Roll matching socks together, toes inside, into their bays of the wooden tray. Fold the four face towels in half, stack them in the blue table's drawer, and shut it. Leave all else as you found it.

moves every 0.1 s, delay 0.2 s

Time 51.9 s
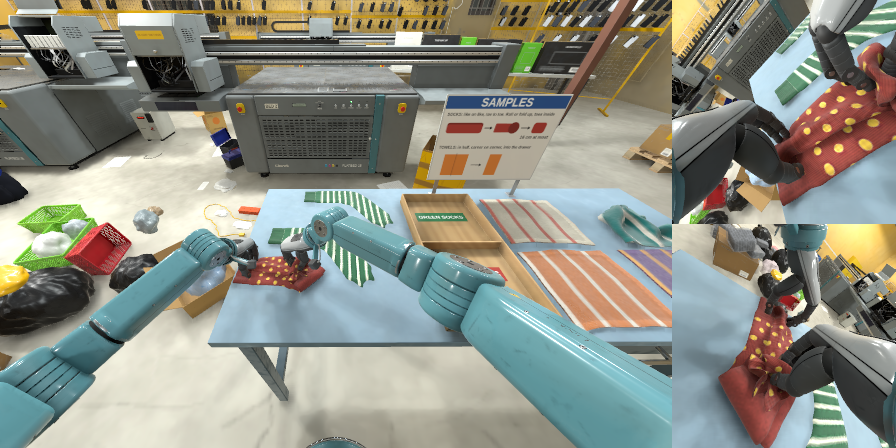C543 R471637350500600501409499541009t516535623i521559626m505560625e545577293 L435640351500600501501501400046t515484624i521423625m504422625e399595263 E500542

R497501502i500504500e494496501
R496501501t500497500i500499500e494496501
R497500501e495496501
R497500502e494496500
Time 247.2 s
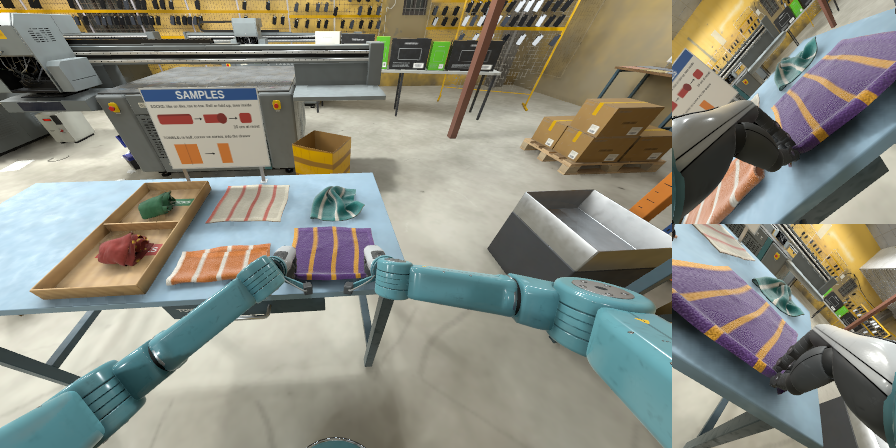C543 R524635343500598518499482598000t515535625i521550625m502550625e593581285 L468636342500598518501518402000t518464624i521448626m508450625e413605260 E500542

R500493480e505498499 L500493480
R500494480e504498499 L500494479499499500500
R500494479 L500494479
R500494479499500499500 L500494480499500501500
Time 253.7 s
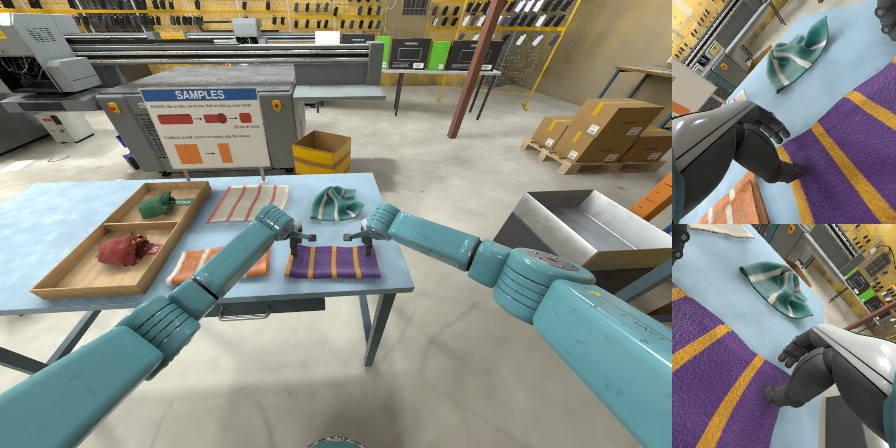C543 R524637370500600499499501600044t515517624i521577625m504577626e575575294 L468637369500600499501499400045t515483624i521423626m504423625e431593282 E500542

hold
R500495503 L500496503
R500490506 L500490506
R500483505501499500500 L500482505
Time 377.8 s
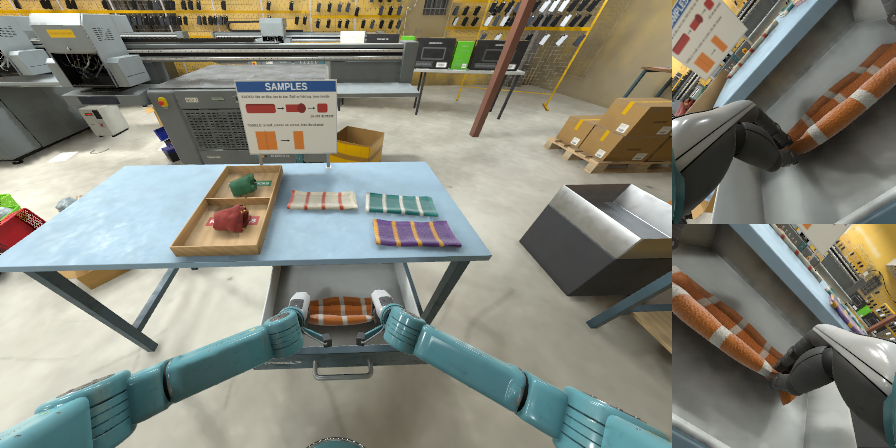C543 R530664326500600509496491600002t515533626i521550626m505550626e591607256 L477664323499600509504509400000t515466625i521451625m504450625e414606259 E500542

hold
R500502499499500500500 L500502499499500500500
R500505497497500500500 L500505498498500500500
R500508496496500500500 L500508497496500499500
R500510496496500500500 L500509497496500499500
R500511496496500500500 L500510497496500500500e501499502
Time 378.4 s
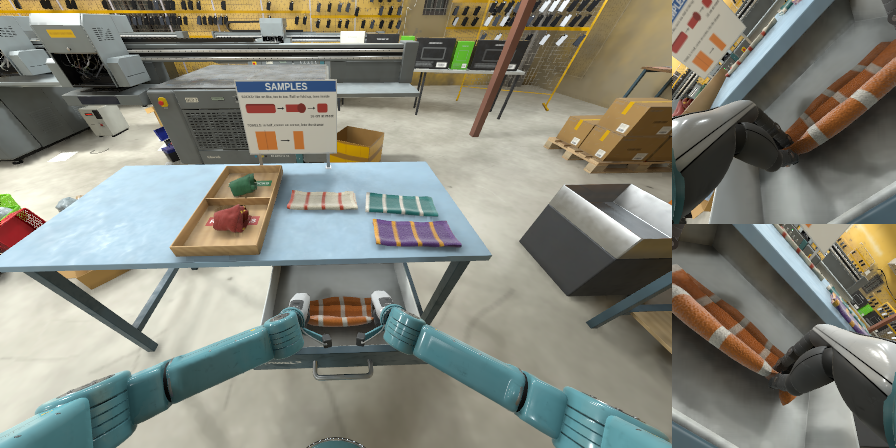C543 R530665325500600507497493600002t515533626i521550625m505550626e591607256 L477665323499600507504507400000t515466625i521451625m504450625e414606259 E500542

R500510497497500500500 L500510497496500500500e501499503
R500507498498500500500 L500508498e501499501
R500505499498500500500 L500505499499500500500
R500503499 L500502499
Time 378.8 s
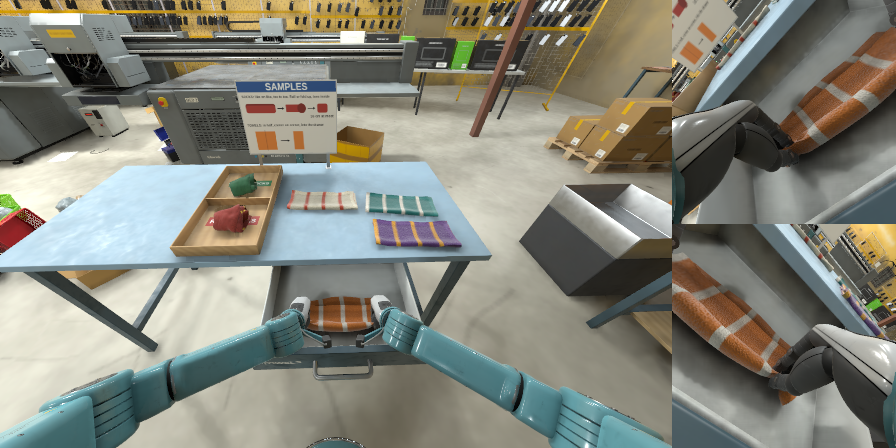C543 R530669323500600501497499600002t515533626i521550625m505550626e589608256 L477669321500600501504501400000t515466625i521451625m504451624e415606260 E500542

hold
hold
hold
R500499500t504537483i497480489m500489493 Lt504464483i497520489m501507495
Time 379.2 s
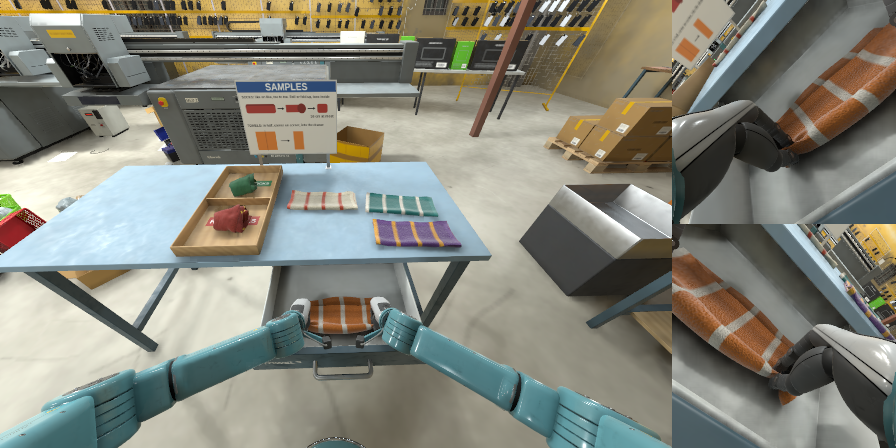C543 R530671323500600500497500600002t515533626i521550625m505550626e589608256 L477670321500600500504500400000t515466625i521451625m504451624e415606260 E500542

R500498499t501517494i499498498m499504498 L500499499t502484493i500499499m500494499
R500498499t500492499i500519500m499523501 L500498498t500508499i500480501m500478502
R500498498t500484499i500526501m499525500 L500497498t500518499i500475500m500475501
R501498498t500479499i499522499m500522499 Lt500523500i498479499m500477500
R501498499t500486499i500515499 L500498499t500515501i499485499m500489500
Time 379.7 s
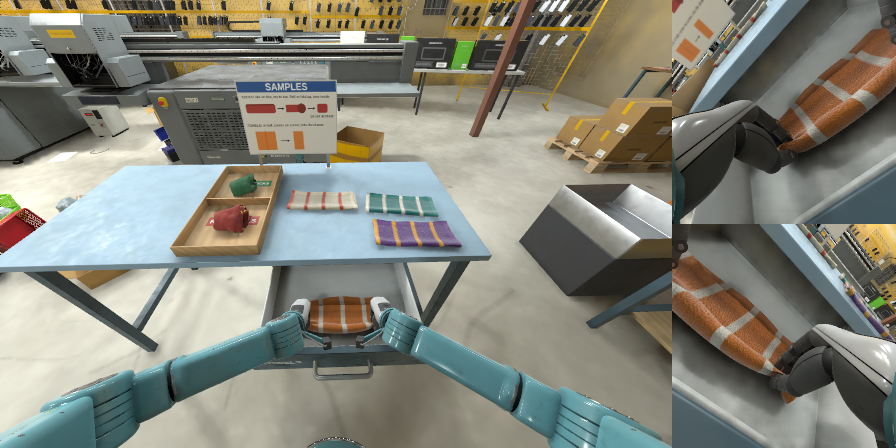C543 R530670322500600500497500600013t515532625i521558626m504562626e589608256 L477670320500600500504500400011t515466624i522441626m504438625e415606260 E500542

R500498499t500495499i500505499m500504499 L500497499t500505500i500494499m500497500
R500497499 L500497498i501498500
R500497499t500501501m500499501 L500498498
R500498498 L500498499
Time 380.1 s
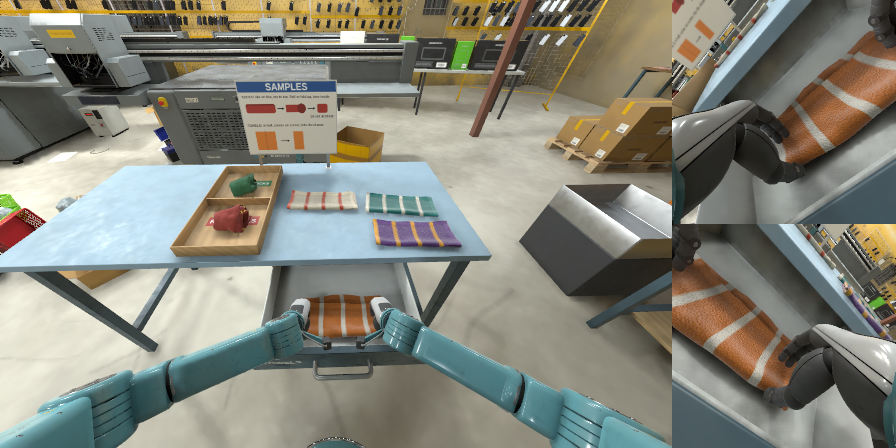C543 R530669322500600500497500600047t515516624i521578625m504578625e590608255 L477669320500600500504500400046t515484624i521422625m504423625e414606259 E500542

R500498498i500499500e503498502 L500498499
R500498499 L500498499
R500498499 L500498498
R500498499 L500497498
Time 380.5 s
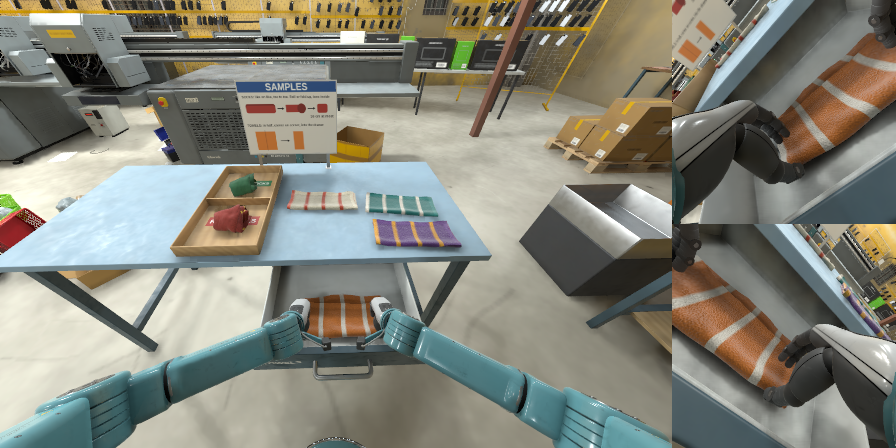C543 R530668321500600500497500600046t515516625i521577625m504577626e591607255 L477668319500600500504500400046t515484624i522423625m504423625e414606259 E500542

R500497498 L500497498
L500498499
R500499499
hold
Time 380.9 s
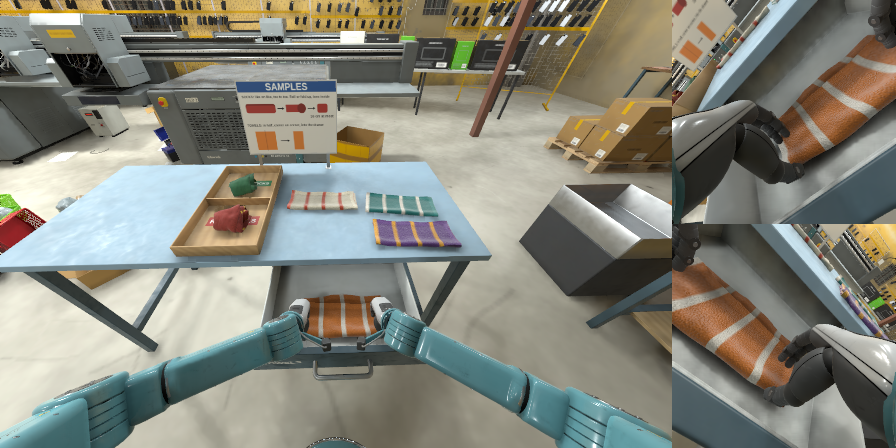C543 R530667320500600500497500600045t515517625i521577625m504577626e591607255 L477667319500600500504500400046t515484624i522423625m504423625e414606259 E500542

hold
R500490500 L500490500
R500479501500499500500 L500479501
R500469503 L500469502499500500500
R501463504 L501462505
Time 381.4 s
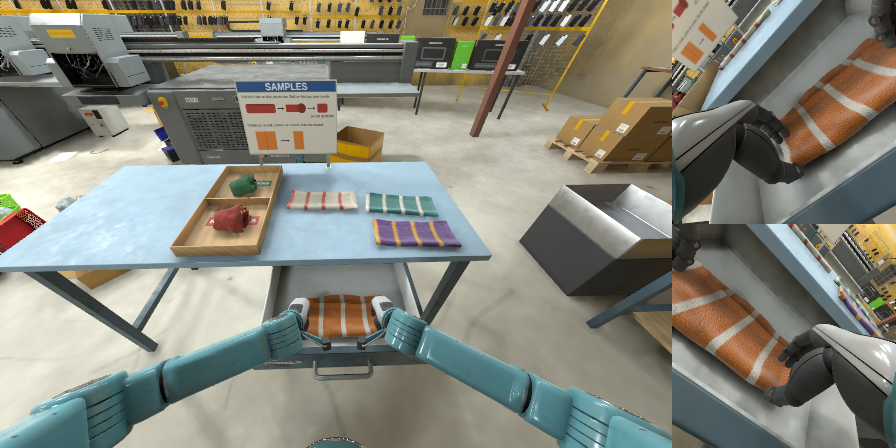C543 R530664320500600500496500600045t515517625i521577625m504577626e592607255 L477664319500600500504500400046t515484624i522423625m504423625e413606259 E500542

R504460508 L504460509500500500500e500490516
R507462513501501500500 L507462514502501500500e504489520
R511465518502501500500 L511466519502501501500
R514468521503501500500e508486514 L513469524502501501500
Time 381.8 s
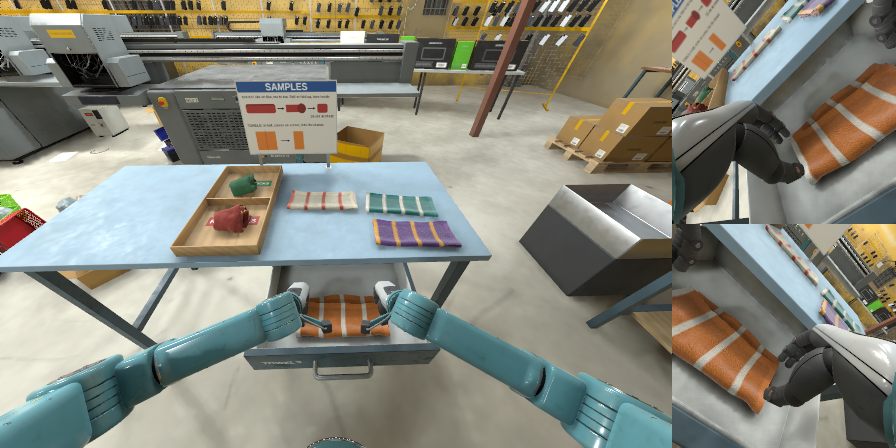C543 R531648323500600500496500600045t515517625i521577625m504577626e595603259 L478648322500600500504500400046t515484624i522423625m504423625e412603263 E500542

R516472525503501500500e508485514 L515472528503501500500
R518477528502502500500e507486513 L516477530503502500500
R518482530502502500500 L517482533502502500500
R519486532503502500500 L517486535502501500500
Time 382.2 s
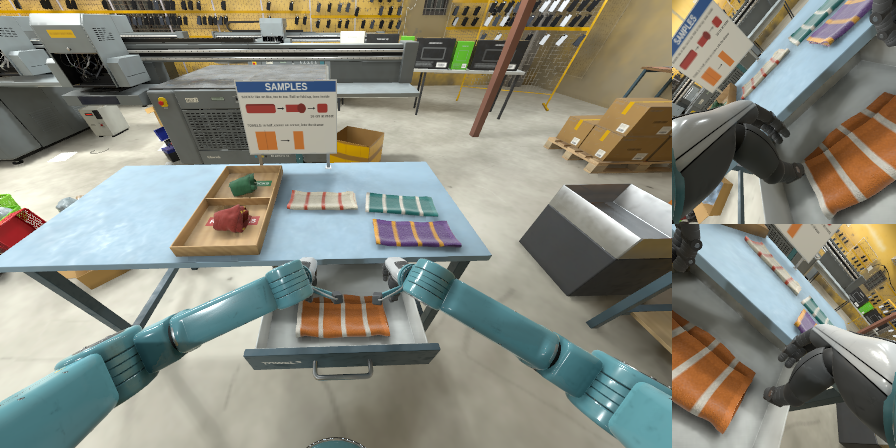C543 R537635333500600505498495600045t515517625i521577625m504577626e598598265 L484635332500600504502504400046t515484624i522423625m504423625e417598273 E500542

R519489534 L517489537503501500500
R519491535502501500500 L517491537502502500500
R518493535502501500500 L517492537502502499500
R518494535502502500500 L517494537502501499500
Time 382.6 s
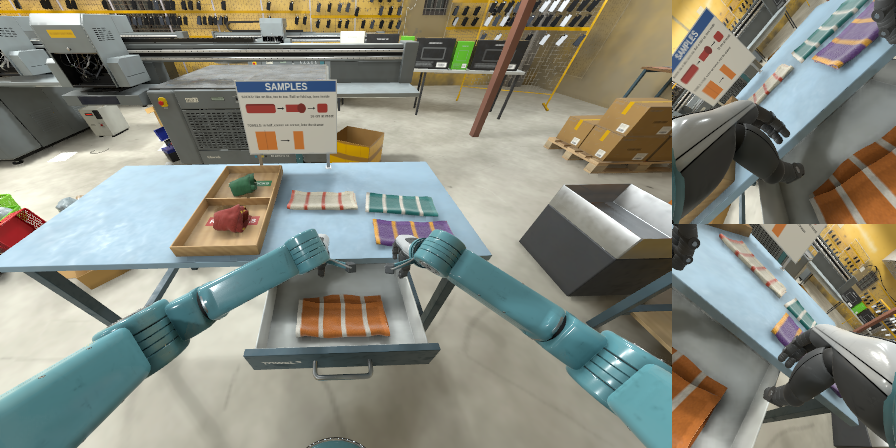C543 R546628349500600508500492600045t515517625i521577625m504577626e599592271 L492629350499600507499507400046t515484624i522423625m504423625e430592283 E500542

R517495533 L516496536502501500500
R515497530502501500500 L514497532502501500500e525482513
R512499523 L510499524
R508499515 L507500516
